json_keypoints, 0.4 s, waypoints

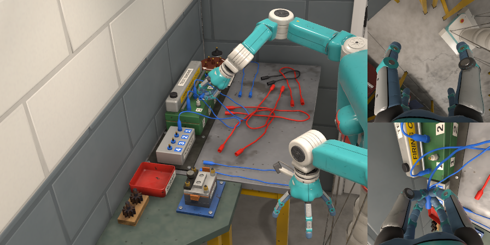R 587 -279 996, 64 -18 -75, -27 86 -43, 9, tips 0 -9 121, 9 0 122, 0 14 122, -15 0 122. L 328 346 984, -1 -1 -100, -1 -100 1, 126, tips 0 73 123, 73 0 123, 0 -73 123, -73 0 123. Base. Camera 528 1243 1881, 8 -83 -55, -100 -4 -9
{"right": {"points": [511.0, -257.8, 1086.2, 591.2, -291.7, 1002.4, 583.3, -266.6, 989.7], "thumb": [0.0, -9.1, 121.4], "index": [8.7, 0.0, 122.4], "middle": [0.0, 13.5, 121.9], "ring": [-14.8, 0.0, 122.0]}, "left": {"points": [328.7, 346.6, 1104.2, 327.6, 273.0, 984.5, 328.5, 419.1, 983.8], "thumb": [0.0, 72.7, 123.1], "index": [72.8, 0.0, 123.1], "middle": [0.0, -72.8, 123.1], "ring": [-72.8, 0.0, 123.1]}, "base": [0.0, 0.0, 0.000]}

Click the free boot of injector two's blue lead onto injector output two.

{"right": {"points": [526.6, -227.4, 1074.3, 626.2, -258.7, 1014.4, 617.6, -249.7, 998.7], "thumb": [0.0, 9.5, 108.9], "index": [-20.4, 0.0, 99.6], "middle": [0.0, -14.7, 101.5], "ring": [14.3, 0.0, 101.7]}, "left": {"points": [328.5, 346.6, 1104.3, 327.5, 272.9, 984.7, 328.4, 419.0, 983.9]}}
